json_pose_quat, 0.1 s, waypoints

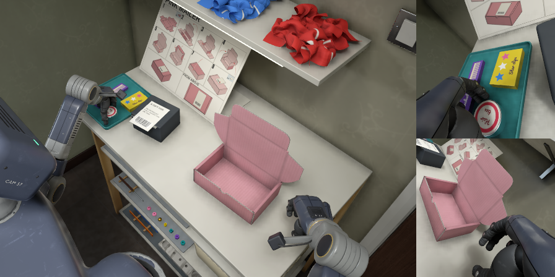R 477 -313 156, 15 14 -98, 76 62 20, 32, tips 15 23 124, 24 70 126, 6 70 125, -10 40 67, -22 39 59. L 488 410 19, 1 0 -100, -79 -61 -1, 70, tips 15 -5 125, 24 -89 126, 6 -90 125, -10 -40 66, -21 -39 59. Base. Camera 14 -400 925, 52 40 -76, 65 -76 4
{"right": {"position": [0.477, -0.313, 0.156], "rotation": [0.036, 0.423, 0.900, 0.096], "gripper": 0.032, "thumb": [0.015, 0.023, 0.124], "index": [0.024, 0.070, 0.126], "middle": [0.006, 0.070, 0.125], "ring": [-0.010, 0.040, 0.067], "little": [-0.022, 0.039, 0.059]}, "left": {"position": [0.488, 0.410, 0.019], "rotation": [0.003, -0.897, 0.443, -0.002], "gripper": 0.070, "thumb": [0.015, -0.005, 0.125], "index": [0.024, -0.089, 0.126], "middle": [0.006, -0.090, 0.125], "ring": [-0.010, -0.040, 0.066], "little": [-0.021, -0.039, 0.059]}, "base": [0.000, 0.000, 0.000]}

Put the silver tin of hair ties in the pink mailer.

{"right": {"rotation": [0.037, 0.418, 0.903, 0.094], "middle": [0.007, 0.069, 0.125]}, "left": {"rotation": [0.004, -0.896, 0.444, -0.003], "gripper": 0.062, "thumb": [0.015, -0.008, 0.125], "index": [0.024, -0.085, 0.126], "middle": [0.006, -0.085, 0.125]}}
